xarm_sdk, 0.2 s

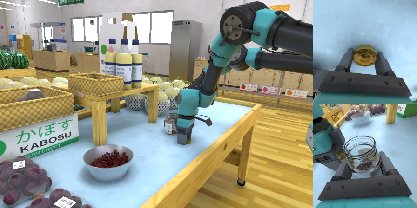R 698 -235 42, 17 97 -19, 98 -18 0, 69. L 613 -164 12, 0 0 -100, 3 100 0, 58. Camera 367 709 403, 40 -88 -25, -91 -42 4
right.set_servo_cartesian([698.4, -235.5, 42.3, -179.9, -79.0, 79.8])
right.set_gripper_position(621)
left.set_servo_cartesian([612.7, -164.3, 12.5, 179.9, 0.0, 178.2])
left.set_gripper_position(522)

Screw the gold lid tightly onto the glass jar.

right.set_servo_cartesian([698.4, -235.3, 42.1, -180.8, -78.9, 80.6])
right.set_gripper_position(531)
left.set_servo_cartesian([612.7, -164.4, 12.5, 179.9, 0.0, 178.2])
left.set_gripper_position(433)
